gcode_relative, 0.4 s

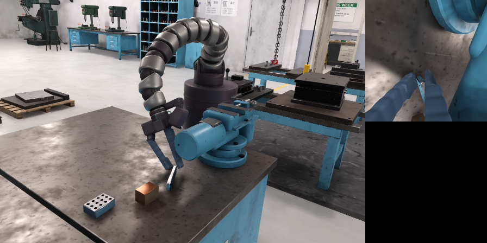R 632 267 868, 6 54 -84, -40 78 47, 22. Camera 1395 824 1371, -76 -55 -34, -60 80 5

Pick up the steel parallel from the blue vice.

G91 G1 X15.6 Y7.7 Z-2.3
